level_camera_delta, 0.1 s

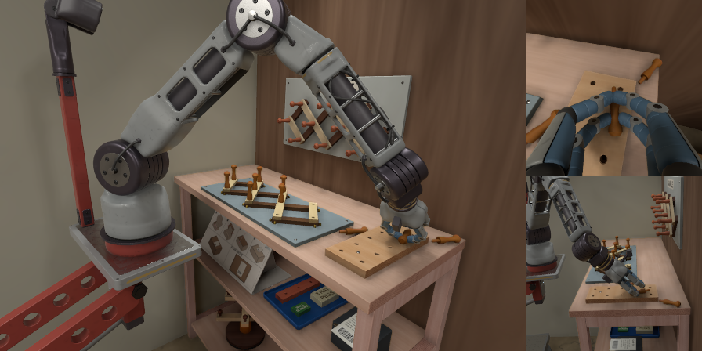R 363 327 677, 43 73 54, 79 0 -62, 0, tips 18 -7 143, 18 5 143, -18 12 146, -18 -11 145. Base. Camera 371, 1 28 96, 100 -2 0

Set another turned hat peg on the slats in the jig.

R500500498509500493500t500506497i500489495m500482492r500518492 B500500500
